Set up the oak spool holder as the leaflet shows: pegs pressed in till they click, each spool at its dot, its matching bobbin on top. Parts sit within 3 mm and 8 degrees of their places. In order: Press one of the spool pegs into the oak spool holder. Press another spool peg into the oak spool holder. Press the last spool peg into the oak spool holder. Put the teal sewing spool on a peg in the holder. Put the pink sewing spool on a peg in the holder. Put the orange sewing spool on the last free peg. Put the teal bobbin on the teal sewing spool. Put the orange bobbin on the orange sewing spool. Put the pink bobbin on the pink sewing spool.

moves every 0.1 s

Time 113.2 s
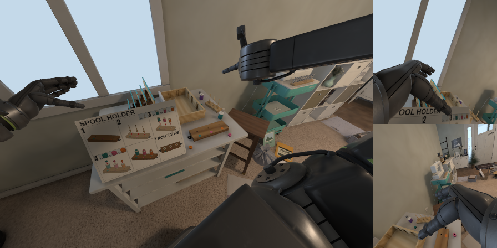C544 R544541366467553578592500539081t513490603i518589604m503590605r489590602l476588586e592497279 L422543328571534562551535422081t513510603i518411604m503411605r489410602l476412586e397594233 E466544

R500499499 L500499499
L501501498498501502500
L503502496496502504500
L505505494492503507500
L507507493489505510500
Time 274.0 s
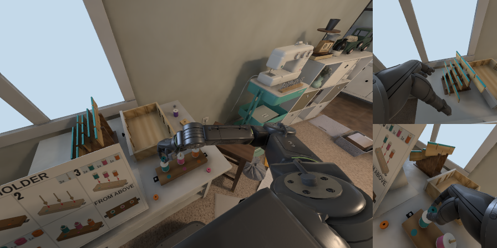C546 R475616315479595475424500565007t513525604i513552605m506538553r492535547l482535543e578585319 L375556290536586535569500428081t513510603i518411604m503410605r489410602l476412586e378549188 E474546

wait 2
R500500500
R499501500500501499500e497498503
R499503500
R500505500
R501506500
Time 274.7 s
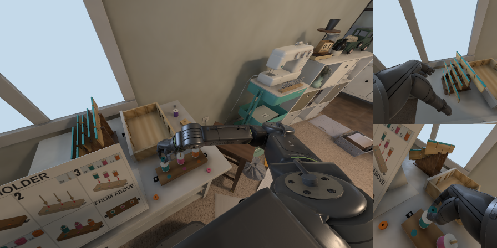C546 R475617316479595475425501566007t513525604i513552605m506538553r492535547l482535543e577585320 L375556290536586535569500428081t513510603i518411604m503410605r489410602l476412586e378549188 E474546

R501507500
R501507499
R501506499
R501506499
R501506500
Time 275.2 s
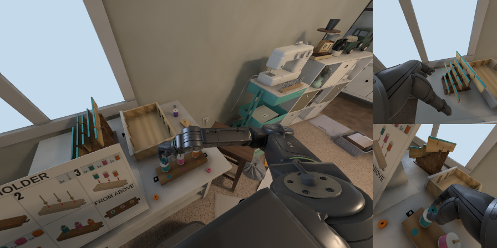C546 R475620316479595475425501566007t513525604i513552605m506538553r492535547l482535543e577586319 L374556290536586535569500428081t513510603i518411604m503410605r489410602l476412586e378549188 E474546

R501507500
R501507499
R501506499
R501506499
R501505499
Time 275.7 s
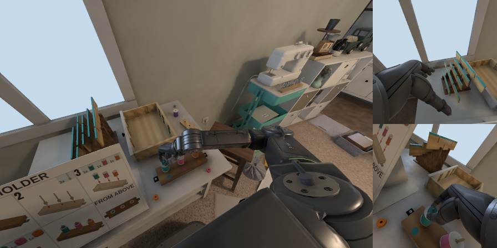C546 R475623316479595475425501566007t513525604i513552605m506538553r492535547l482535543e577588318 L375556290536586535569500428081t513510603i518411604m503410605r489410602l476412586e378549188 E474546

hold
hold
hold
Rt501509498i501492498r500501500
R501499500t500503499i500497499r500501500
Rt500499500i500501500r500499500
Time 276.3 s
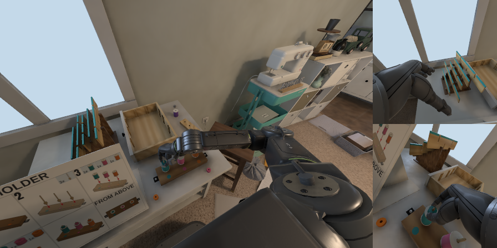C546 R475624315479595475425501566009t513524604i513553605m506538553r492536547l482535543e577588318 L375556290536586535569500428081t513510603i518411604m503410605r489410602l476412586e378549188 E474546

Rt500499500i500501500r500499500
Rt500498500i500501500
R501499499t500498500i500502500
Rt500495500i500505500m500500501r500500501l500500501
Rt500496500m500499505r500498502
Rm500500505r500499505l500498504
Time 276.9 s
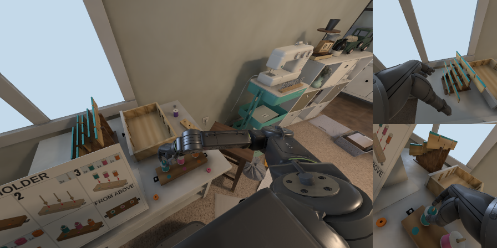C546 R475624315479595476425501566016t513519605i513558605m506537555r492534548l481535543e577588318 L375556290536586535569500428081t513510603i518411604m503410605r489410602l476412586e378549188 E474546

Ri500502500m500500505r500499504l500499503
Rm500500505l501499504
Rr500500502l501499503
Rr500500503l501499503
hold
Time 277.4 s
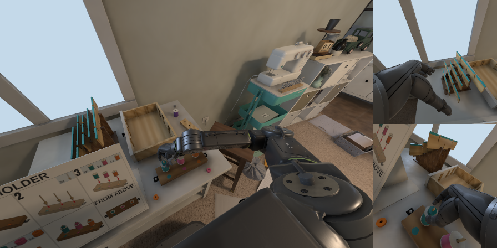C546 R475624315479595476425501566018t513518604i513560605m506537562r492533554l482533549e577588318 L375556290536586535569500428081t513510603i518411604m503410605r489410602l476412586e378549188 E474546

Rl500500501
hold
R501498500
R503488502
R504477504
R497467500
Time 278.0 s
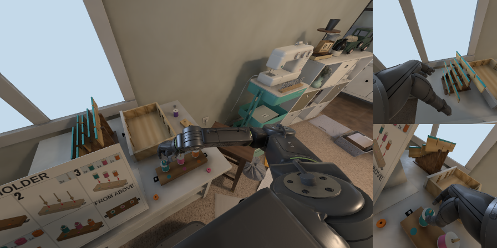C546 R475620316479595476425500566018t513518604i513560605m506537562r492533555l482533550e578586318 L375556290536586535569500428081t513510603i518411604m503410605r489410602l476412586e378549188 E474546

R487465492500501500500
R477473479e465500515
R474488469501501499500e460500516
R482511461501501499500e469501511
R494529457501502500500e482511500
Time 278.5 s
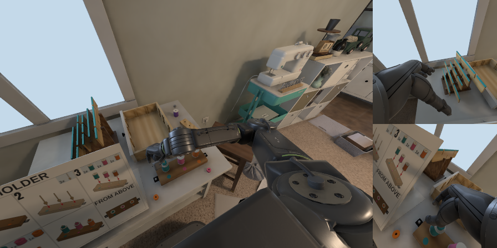C546 R467612307480595477426501567018t513518604i513560605m506537562r492533555l482533550e565585324 L375556290536587535569500428081t513510603i518411604m503410605r489410602l476412586e378549188 E474546

R506539458e496521489
R512541462
R512533472500500500500
R510524481
R506514489
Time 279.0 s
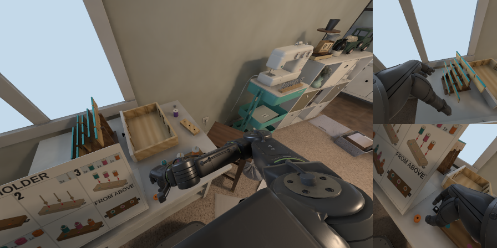C546 R471628292479595477427500568018t513518604i513560605m506537562r492533555l482533550e566594319 L374556290536586535569500428081t513510603i518411604m503410605r489410602l476412586e378549188 E474546

R504508494
R503504497
hold
hold
hold
R499509497
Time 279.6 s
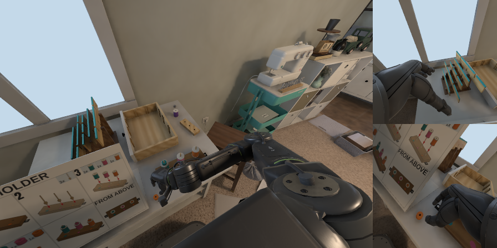C546 R471630291479595477427500568018t513518604i513560605m506537562r492533555l482533550e567596317 L374556290536586535569500428081t513510603i518411604m503410605r489410602l476412586e378549188 E474546

R497519495
R495529492
R494532492e495515490
R494531492e495513491
R495524494e495510492
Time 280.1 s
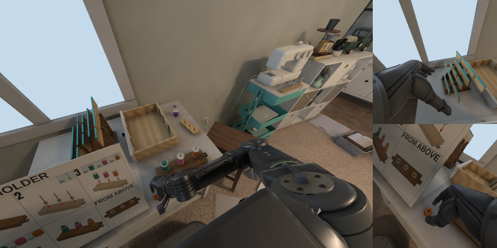C546 R469643288480595477427501568018t513518604i513560605m506537562r492533555l482533550e565601314 L374556290536586535569500428081t513510603i518411604m503410605r489410602l476412586e378549188 E474546

R498515496e498506495
Re499503498
R501501499500501501500
Rt500503500i499497500
Rt500505500i499495500
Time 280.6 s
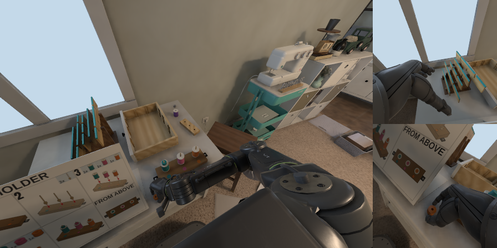C546 R468645287479595477427500569016t513520605i513559605m506537562r492533555l482533550e564603312 L374556290536586535569500428081t513510603i518411604m503410605r489410602l476412586e378549188 E474546

Rt500505500i500495500
Rt500505500i501494500
Rt500504500i501494500
Rt500500499i500498500
R501500499t500504498i500495498
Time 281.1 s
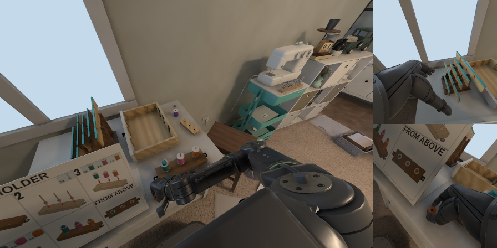C546 R468645287479595477427500569010t513523604i513554606m506537562r492533555l482533550e565603312 L374556290536586535569500428081t513510603i518411604m503410605r489410602l476412586e378549188 E474546

Rt501509498i501491497m500500498r500501498l500500498
R501498499t501513497i502489496m500500497r500500497
R501489500l501500498
R501479500i502489497m500500497r500500498l501501498
R501473500r500500498
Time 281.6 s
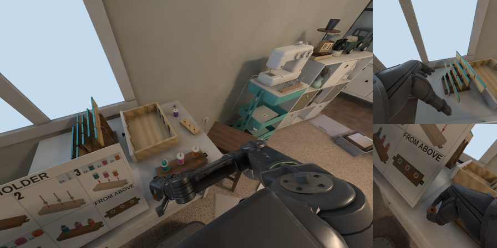C546 R468641287479595477427500569008t513525604i513553605m506537558r492534552l483533547e564602313 L374556290536586535569500428081t513510603i518411604m503410605r489410602l476412586e378549188 E474546

R501474499m500500497r500500498l500500498
R501482499
Ri501489496m500500497r499500498l500500498
hold
hold
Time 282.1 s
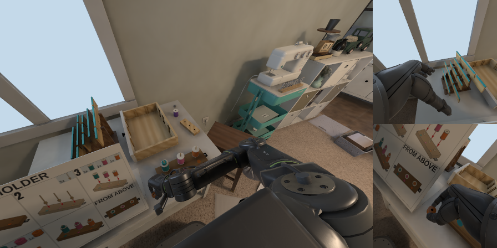C546 R468635287479595477427500569008t513524604i513552605m506537554r492533549l482533544e563601315 L375556290536586535569500428081t513510603i518411604m503410605r489410602l476412586e378549188 E474546

R501490506m500501498r500501499l500501499e499491508
R501479514
R502464524
R503455531
R506450536r500501499l500501499
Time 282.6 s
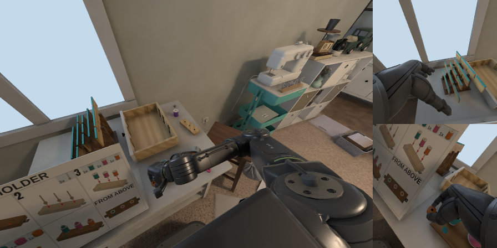C546 R468623296479595477427500569008t513524604i513552605m506538553r492534548l482534544e564593320 L375556290536586535569500428081t513510603i518411604m503410605r489410602l476412586e378549188 E474546

R511451539
R519456543500501500500
R528463545e538459503
R537475545500503500500e549462494
R545484544500503500500
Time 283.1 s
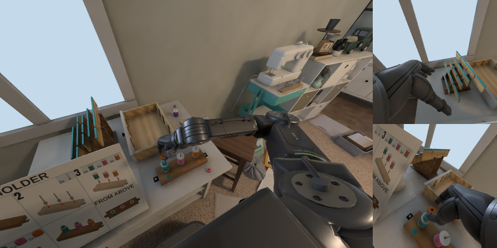C546 R479606315478595478429500570008t513524604i513552605m506538553r492535547l482535543e577576324 L375556290536586535569500428081t513510603i518411604m503410605r489410602l476412586e378549188 E474546

R551492541500504500500
R554496538501505500500
R557501533501506500500
R557505528500506500500
R550513521500506500500
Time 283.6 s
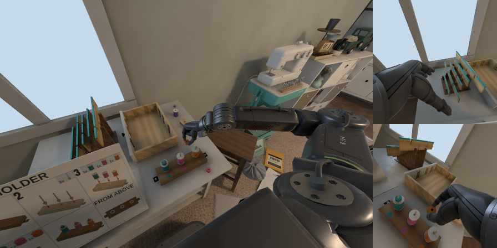C546 R502606331476595480434500575008t513524604i513552605m506538553r492535547l482535543e601563310 L374556290536586535569500428081t513510603i518411604m503410605r489410602l476412586e378549188 E474546

R538521514
R524524508500502499500
R513521504
R505514501
R502509500
